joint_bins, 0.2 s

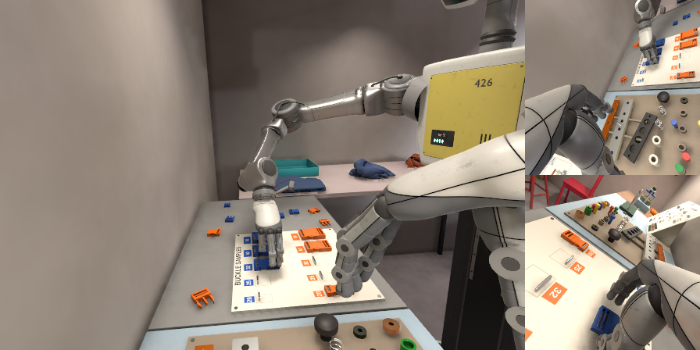R joints 67 57 -95 90 -60 28 124, 570 -141 841, -1 0 -100, 24 97 0, 53, tips 13 16 134, 25 85 136, 7 85 136, -11 44 69. L joints 59 85 -54 111 110 -55 -24, 602 343 1066, 0 0 -100, -50 86 0, 104, tips 9 10 133, 25 -112 135, 6 -113 135, -11 -113 131. Torso joints 750. Base. Camera 789 488 1224, -29 -93 -23, -95 30 -4

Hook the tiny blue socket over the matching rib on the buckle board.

125 138 136 133 135 144 107 128 128 128 128 128 128 128 128 128 128 128 128 129 128 128 128 128 128 128 128 255 128 128 128 128 128 128 128 128 128 128 128 128 128 128 128 128
